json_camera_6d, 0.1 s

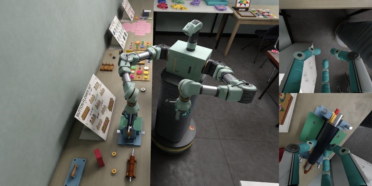R -48 169 1115, 0 71 71, 100 5 -4, 16, tips 0 -34 146, 5 5 146, -5 5 146. L 253 138 1031, 0 71 70, -44 -63 64, 32, tips 0 24 146, 21 -12 146, -21 -12 147. Base. Camera 1056, 0 -71 -70
{"right": {"position": [-0.048, 0.169, 1.115], "rotation": [0.068, -0.704, 0.707, 0.998, 0.051, -0.045], "gripper": 0.016, "thumb": [0.000, -0.034, 0.146], "index": [0.005, 0.005, 0.146], "middle": [-0.005, 0.005, 0.146]}, "left": {"position": [0.253, 0.138, 1.031], "rotation": [-0.900, 0.305, -0.312, -0.437, -0.631, 0.641], "gripper": 0.032, "thumb": [0.000, 0.024, 0.146], "index": [0.021, -0.012, 0.146], "middle": [-0.021, -0.012, 0.147]}, "base": [0.000, 0.000, 0.000]}

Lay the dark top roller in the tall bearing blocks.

{"right": {"position": [-0.049, 0.170, 1.116], "rotation": [0.064, -0.704, 0.707, 0.998, 0.049, -0.041], "gripper": 0.025, "thumb": [0.000, -0.006, 0.134], "index": [-0.023, -0.013, 0.119], "middle": [0.025, -0.014, 0.119]}, "left": {"position": [0.253, 0.138, 1.031], "rotation": [-0.900, 0.305, -0.312, -0.437, -0.630, 0.642], "gripper": 0.032, "thumb": [0.000, 0.025, 0.146], "index": [0.021, -0.012, 0.146], "middle": [-0.020, -0.011, 0.146]}, "base": [0.000, 0.000, 0.000]}
